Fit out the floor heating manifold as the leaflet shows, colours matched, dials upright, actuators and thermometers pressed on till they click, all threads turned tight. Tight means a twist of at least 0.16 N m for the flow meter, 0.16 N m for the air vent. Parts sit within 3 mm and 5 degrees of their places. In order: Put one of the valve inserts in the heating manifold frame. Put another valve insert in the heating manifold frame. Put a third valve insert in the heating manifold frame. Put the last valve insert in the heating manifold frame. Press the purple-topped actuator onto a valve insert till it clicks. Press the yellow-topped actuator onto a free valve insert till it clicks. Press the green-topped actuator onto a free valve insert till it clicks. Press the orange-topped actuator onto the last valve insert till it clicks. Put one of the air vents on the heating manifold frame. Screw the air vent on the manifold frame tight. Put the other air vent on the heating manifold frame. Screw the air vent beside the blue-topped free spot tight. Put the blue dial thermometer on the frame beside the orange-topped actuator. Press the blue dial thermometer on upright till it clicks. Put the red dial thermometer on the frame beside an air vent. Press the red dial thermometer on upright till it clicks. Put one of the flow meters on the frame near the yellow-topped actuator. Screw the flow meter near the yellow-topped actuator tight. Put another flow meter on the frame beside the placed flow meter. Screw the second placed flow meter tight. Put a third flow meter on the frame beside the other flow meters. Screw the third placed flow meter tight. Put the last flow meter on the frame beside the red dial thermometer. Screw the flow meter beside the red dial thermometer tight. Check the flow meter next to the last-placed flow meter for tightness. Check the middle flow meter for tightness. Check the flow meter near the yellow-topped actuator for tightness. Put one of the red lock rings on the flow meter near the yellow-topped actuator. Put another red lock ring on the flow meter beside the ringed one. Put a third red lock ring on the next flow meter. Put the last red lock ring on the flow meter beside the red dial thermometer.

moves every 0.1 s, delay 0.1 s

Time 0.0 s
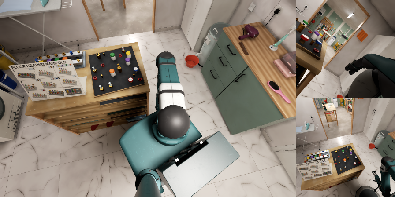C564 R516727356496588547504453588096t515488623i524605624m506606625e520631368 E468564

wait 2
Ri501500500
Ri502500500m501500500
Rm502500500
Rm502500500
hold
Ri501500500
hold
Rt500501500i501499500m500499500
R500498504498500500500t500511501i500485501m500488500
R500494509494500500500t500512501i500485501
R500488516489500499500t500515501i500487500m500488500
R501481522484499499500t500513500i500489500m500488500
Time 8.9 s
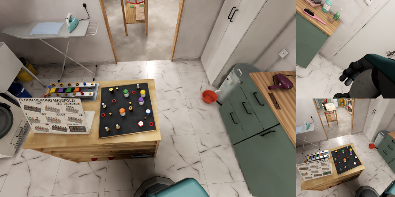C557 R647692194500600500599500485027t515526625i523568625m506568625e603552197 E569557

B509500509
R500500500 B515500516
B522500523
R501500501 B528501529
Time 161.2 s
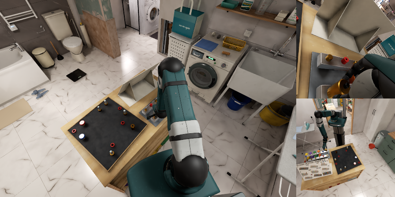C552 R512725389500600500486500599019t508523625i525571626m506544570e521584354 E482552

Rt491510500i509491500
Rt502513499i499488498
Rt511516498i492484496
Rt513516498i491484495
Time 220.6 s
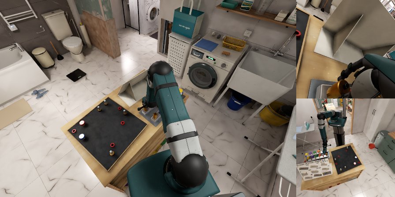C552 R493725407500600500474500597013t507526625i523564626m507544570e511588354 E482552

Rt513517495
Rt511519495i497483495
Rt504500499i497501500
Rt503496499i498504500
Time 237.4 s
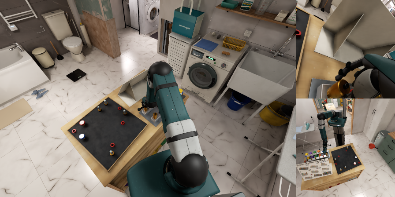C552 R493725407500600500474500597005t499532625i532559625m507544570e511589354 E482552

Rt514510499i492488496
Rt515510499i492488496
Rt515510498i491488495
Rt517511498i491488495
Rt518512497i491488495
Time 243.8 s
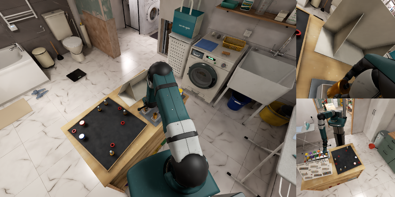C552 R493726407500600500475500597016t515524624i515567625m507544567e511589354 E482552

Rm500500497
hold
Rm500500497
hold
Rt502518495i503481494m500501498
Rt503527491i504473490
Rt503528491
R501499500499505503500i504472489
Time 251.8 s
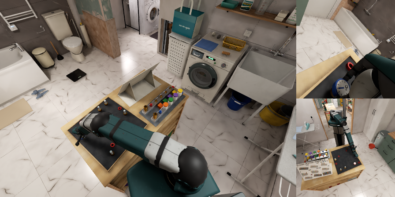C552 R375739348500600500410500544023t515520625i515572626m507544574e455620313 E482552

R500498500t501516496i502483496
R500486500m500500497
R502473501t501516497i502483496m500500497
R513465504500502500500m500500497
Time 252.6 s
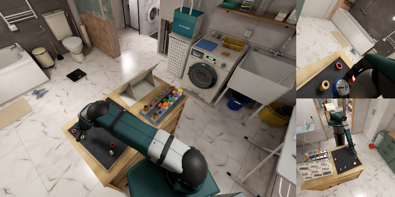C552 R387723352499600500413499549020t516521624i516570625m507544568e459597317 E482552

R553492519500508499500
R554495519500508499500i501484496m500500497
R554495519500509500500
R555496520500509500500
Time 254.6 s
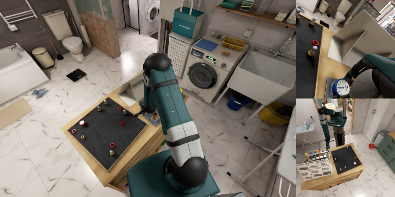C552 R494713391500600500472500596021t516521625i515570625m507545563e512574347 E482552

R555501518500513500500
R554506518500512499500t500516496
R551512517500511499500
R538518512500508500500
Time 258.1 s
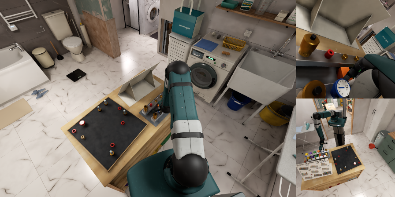C552 R523729402500600500496500600028t515517624i514575625m507545567e529590357 E482552

Rt500502500i500497500m500500502
Rt500506500i500494500
Rt501510499i501490499
Rt499510499i502491499
Rt498508499m500500501
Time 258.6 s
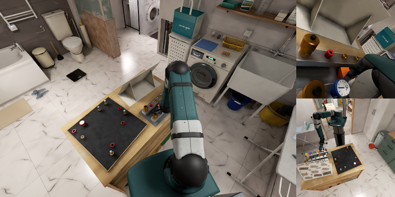C552 R523729402500600500496500600022t515521624i515571625m507545568e529590357 E482552

Rt497508499i503492499
Rt495508499i504492498
Rt494509499i506491498
Rt494510499i507490498
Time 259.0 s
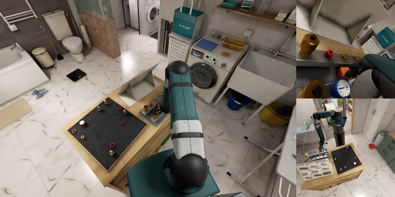C552 R523729402500600500496500600021t509521624i520570625m507545569e529590357 E482552

Rt494512499i507490498
Rt495512500i505489499
Rt497512500i503489499
Rt496505500i503496500
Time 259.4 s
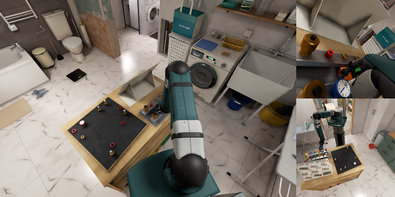C552 R523729402500600500496500600013t498526625i531565626m507545569e529590357 E482552

Rt497501500i504499500
Rt496499500i504502500
Rt499497500i501504500
Rt506494500i495507500m500500501
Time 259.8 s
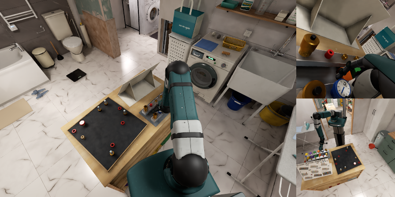C552 R523729402500600500496500600015t495525625i534566626m507545569e529590357 E482552

Rt514492500i487508500
Rt518492500i483507500
Rt514496499i486503499
Rt508502499i492497499
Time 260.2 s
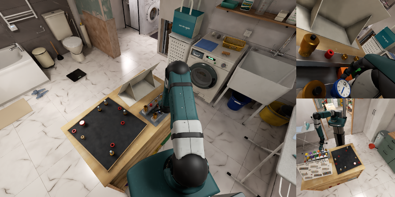C552 R523729402500600500496500600027t512517625i518574626m507545570e529590357 E482552

Rt503508499i497492499
Rt501510499i500490499
Rt499508499
Rt498507499i503492499
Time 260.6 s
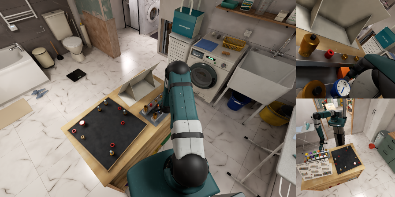C552 R523729402500600500496500600022t514521624i515571625m507545570e529590357 E482552

Rt497508499i504492499
Rt496508499i505492499
Rt495509499i505491498
Rt494510499i505491498
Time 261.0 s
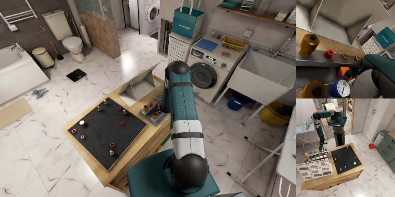C552 R523729402500600500496500600021t509521624i520570626m507545570e529590357 E482552

Rt495510499i505490498
Rt496511499i504490498
hold
Rt497502500i502499500
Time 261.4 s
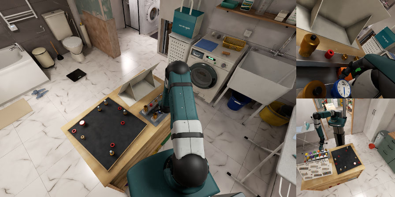C552 R523729402500600500496500600016t501524624i528567625m507545570e529590357 E482552

Rt497498500i503502500
Rt498497500i502503500
Rt502496500i498505500
Rt509495500i492506500
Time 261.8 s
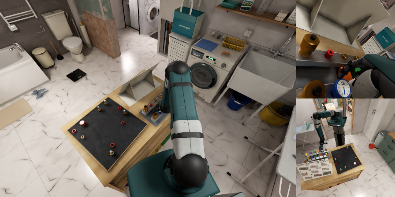C552 R523729402500600500496500600020t499522624i530570625m507545570e529590357 E482552

Rt514495500i487505500
Rt513496500i487503500
Rt508501500i492498500
Rt504506499i497493499
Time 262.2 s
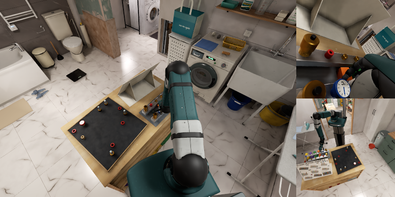C552 R523729402500600500496500600027t514517624i515575625m507545570e529590357 E482552

Rt502510499i500490499
Rt499509499i501491499
hold
hold
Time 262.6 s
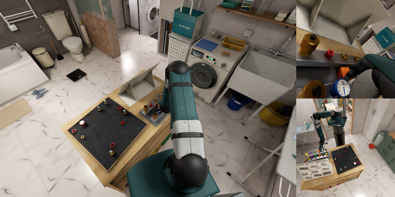C552 R523729402500600500496500600022t514521624i515571625m507545570e529590357 E482552

Rt499507499i502492499
Rt499507499
Rt498507499i503492498
Rt498508499
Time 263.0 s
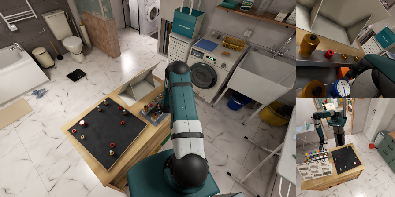C552 R523729402500600500496500600022t512521624i517570626m507545570e529590357 E482552

Ri502493498
Rt499508499i502493499
Rt500501500i501500500
Rt500498500i501503500
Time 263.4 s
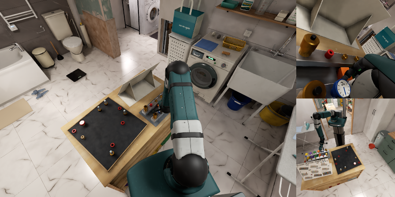C552 R523729402500600500496500600022t510521624i519571626m507545570e529590357 E482552

Rt500496500i501504500
Rt501497500i500503500
Rt502498500i498502500
Rt504499500i496501500
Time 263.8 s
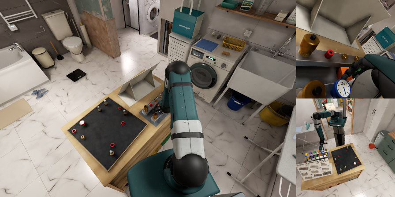C552 R523729402500600500496500600027t511518624i519574625m507545570e529590357 E482552

Rt504499500i495501500
Rt504501500i497499500
Rt502505500i499495500
Rt501509499i500491499
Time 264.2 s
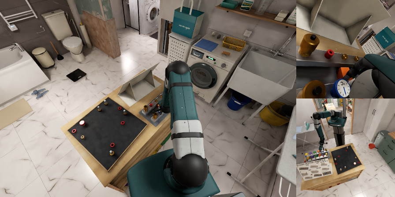C552 R523729402500600500496500600026t515518624i515574625m507545570e529590357 E482552

Rt501510499i501490499
Rt499508499
hold
hold
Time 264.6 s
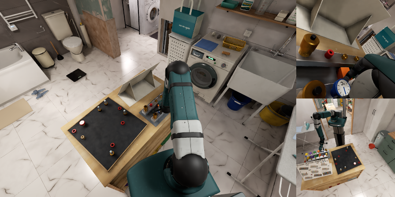C552 R523729402500600500496500600022t514521624i515571626m507545570e529590357 E482552

Rt499507499
hold
hold
Ri501492498
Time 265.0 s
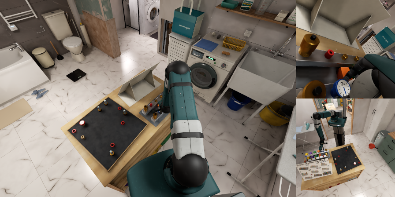C552 R523729402500600500496500600022t513521624i515571626m507545570e529590357 E482552

hold
hold
Rt501505499i501495499
Rt501500500i501501500
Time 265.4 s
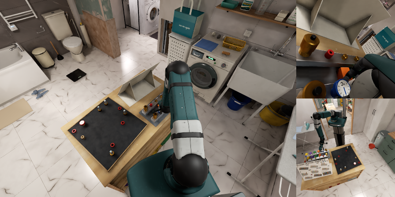C552 R523729402500600500496500600022t513520624i515571625m507545570e529590357 E482552

Rt500496500i500504500
hold
Rt501497500
hold
Ri499501500
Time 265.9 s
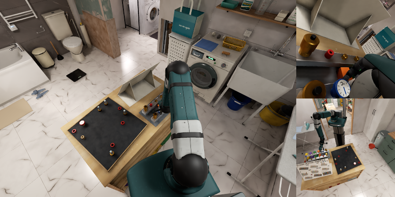C552 R523729402500600500496500600028t515517624i515575625m507545570e529590357 E482552

Ri500501500
Rt500501500m500499502
Ri500501500m500499504
hold
R500500500500498499500t501497500i500504500
R500499500500495496500
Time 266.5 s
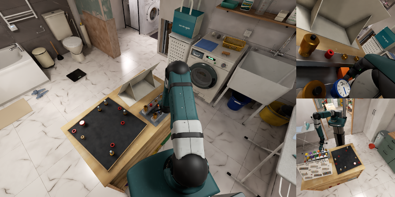C552 R523729402500600500496500600028t515517624i515576625m507544574e529590357 E482552

R500499499500492495500t500497500
R500499499500492494500
R499500499500494496500
R499500500500497498500
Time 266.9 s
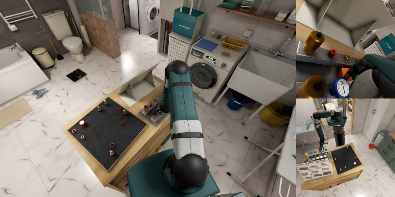C552 R523729402508600501486500599032t515514624i515579625m507544574e528589357 E482552

R500500500
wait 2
Rt500506500i500495500
hold
Ri500495500
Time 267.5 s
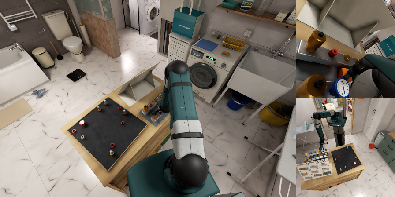C552 R523729401508600501485500599025t515519624i515575625m507544574e528589357 E482552

Rt500504500i500495500
Rt500504500i500495500
Ri500495500
Rt500504499i500496499
Rt501510498i501490498m500500497
Rt501515496i502485496
Rt501515497m500500497
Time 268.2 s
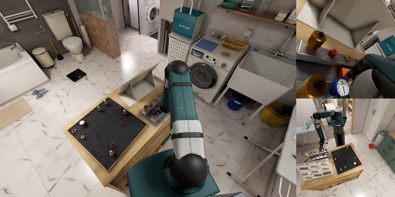C552 R523729401508600501485500599021t515522624i515572625m507544572e528589357 E482552

R500500500500501501500t501516497i502484497m500500497
R500500500500504503500m500500497
R501500500500507505500m500500497
R501500500500508506500i502484496m500500497
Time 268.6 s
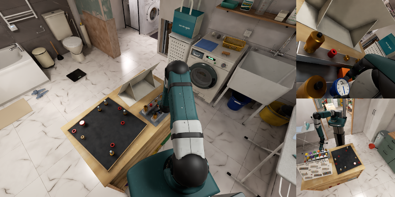C552 R523729402503600501492500600020t515522624i515571626m507544568e528590357 E482552

R501500500500507505500
Rm500500497
hold
hold
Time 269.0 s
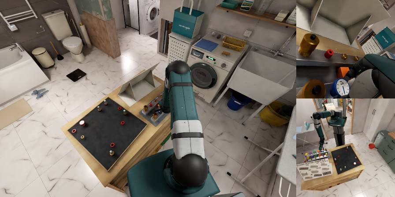C552 R523729402500600500496500600020t515522624i515571625m507544565e529590357 E482552

R500501500t503522494i503479494m500501498
R500503500t503526492i503475492
R500505500499501500500t503527492i503474492
R500507500499501501500
R500509499
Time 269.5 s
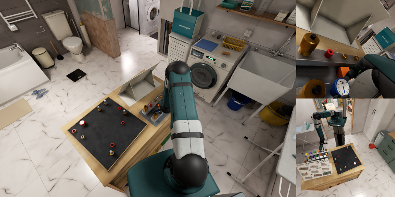C552 R523729402500600500497500600020t515523624i515571625m507545563e529590357 E482552

R500511499i504474492
R500513499
R500514499500501500500
R500500501500500500500
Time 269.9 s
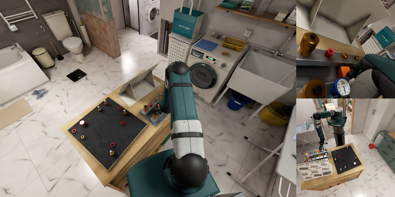C551 R523730403499600501497499600020t514522624i514570625m507545563e529592358 E482552

R500498501
hold
hold
hold
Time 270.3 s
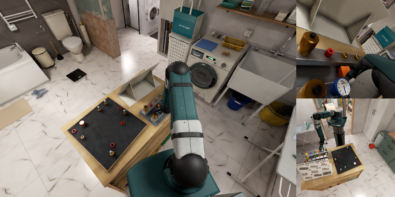C552 R524730402500600501497499600020t514522624i514570625m507545563e529591357 E482552

hold
R499499499t502519496i503483496
Rt501504499i501496499
Rt500498500i500501500
Rt500496500i500503500
